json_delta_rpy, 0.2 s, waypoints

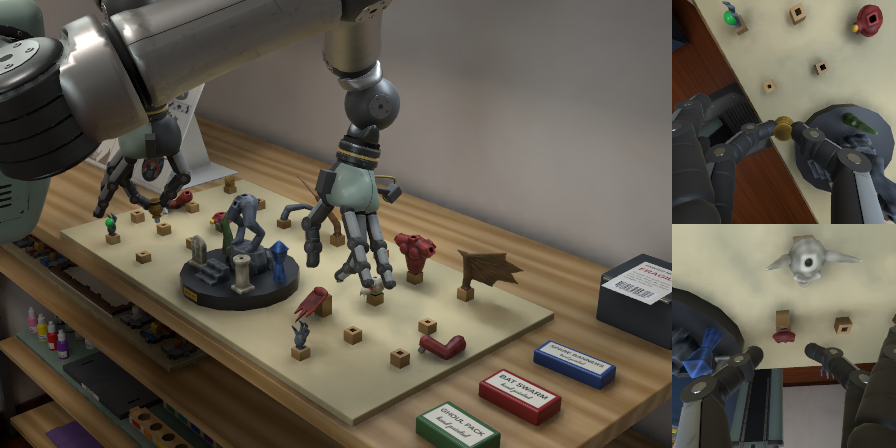R 501 -166 89, -35 1 -94, 0 -100 -1, 41, tips 0 -30 145, 23 100 132, 0 29 146, -23 101 131. L 396 123 130, 8 16 -98, 87 -50 -1, 10, tips 0 14 144, 23 -77 145, 0 -13 146, -23 -84 142. Base. Camera -264 -1044 638, 61 69 -39, 75 -66 0

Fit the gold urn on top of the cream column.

{"right": {"position": {"x": -0.2, "y": -1.1, "z": -0.2}, "thumb": {"thumb_x": 0.0, "thumb_y": 0.1, "thumb_z": 0.1}, "index": {"index_x": 0.0, "index_y": 3.9, "index_z": -3.9}, "middle": {"middle_x": 0.0, "middle_y": 0.4, "middle_z": 0.1}, "ring": {"ring_x": 0.0, "ring_y": 2.5, "ring_z": -1.6}}, "left": {"position": {"x": 8.2, "y": -48.9, "z": 21.4}, "rotation": {"roll": 0.4, "pitch": 0.4, "yaw": 0.0}, "grip": 0.00, "thumb": {"thumb_x": 0.0, "thumb_y": -27.8, "thumb_z": -17.5}, "index": {"index_x": 0.0, "index_y": -0.1, "index_z": -0.3}, "middle": {"middle_x": 0.0, "middle_y": 44.9, "middle_z": -32.1}, "ring": {"ring_x": 0.0, "ring_y": 3.0, "ring_z": 1.0}}, "base": {"forward": 0.0, "left": 0.2, "turn_left": 0.0}}
